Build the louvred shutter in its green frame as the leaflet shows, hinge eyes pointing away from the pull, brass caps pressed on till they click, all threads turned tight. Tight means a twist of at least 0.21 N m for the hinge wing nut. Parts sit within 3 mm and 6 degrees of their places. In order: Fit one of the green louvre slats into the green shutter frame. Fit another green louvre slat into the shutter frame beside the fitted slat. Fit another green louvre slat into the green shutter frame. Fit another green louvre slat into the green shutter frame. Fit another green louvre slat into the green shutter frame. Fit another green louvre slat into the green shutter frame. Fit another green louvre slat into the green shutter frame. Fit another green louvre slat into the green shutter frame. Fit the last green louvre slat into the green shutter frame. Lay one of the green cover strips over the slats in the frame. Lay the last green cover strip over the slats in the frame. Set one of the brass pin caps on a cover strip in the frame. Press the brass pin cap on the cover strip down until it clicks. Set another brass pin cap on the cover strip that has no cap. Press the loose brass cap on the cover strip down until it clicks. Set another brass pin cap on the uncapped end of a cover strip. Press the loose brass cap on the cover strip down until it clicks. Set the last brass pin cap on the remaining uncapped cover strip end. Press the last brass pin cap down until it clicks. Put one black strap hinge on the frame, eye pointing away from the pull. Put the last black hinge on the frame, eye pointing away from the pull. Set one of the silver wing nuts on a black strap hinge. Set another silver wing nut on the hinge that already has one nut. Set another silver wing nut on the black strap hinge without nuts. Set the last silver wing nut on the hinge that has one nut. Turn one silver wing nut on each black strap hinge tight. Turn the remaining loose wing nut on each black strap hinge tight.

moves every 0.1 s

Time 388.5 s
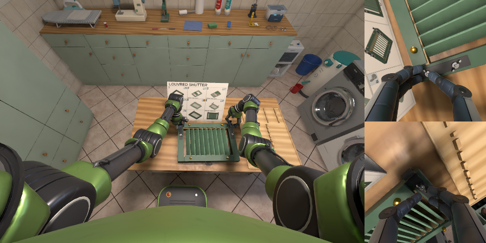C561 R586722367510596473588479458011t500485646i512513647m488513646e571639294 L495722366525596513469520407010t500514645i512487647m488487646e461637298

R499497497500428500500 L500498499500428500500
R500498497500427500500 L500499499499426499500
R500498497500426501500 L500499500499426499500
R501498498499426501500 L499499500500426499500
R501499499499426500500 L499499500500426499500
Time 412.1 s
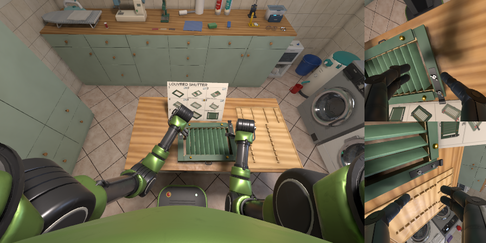C561 R587705340529580552507444583059t500461645i512538646m488537646e553657242 L493705339517597484411522539060t500539646i512462647m488462647e456654266

hold
L499500499
hold
hold
hold
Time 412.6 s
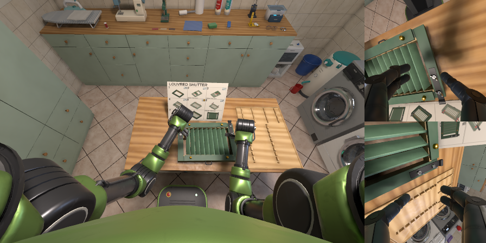C561 R587705340529580552507444583059t500461645i512538646m488537646e553657241 L493705338517597484411522539060t500539646i512462647m488462647e456654266

hold
hold
hold
hold
hold
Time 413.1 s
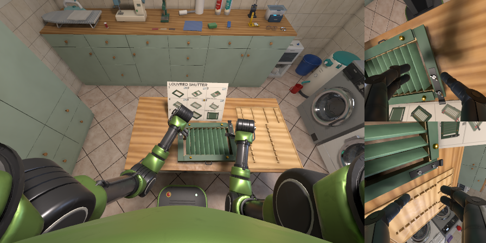C561 R587705340529580552507444583059t500461645i512538646m488537646e553657241 L493705338517597484411522539060t500539646i512462647m488462647e456654266

done
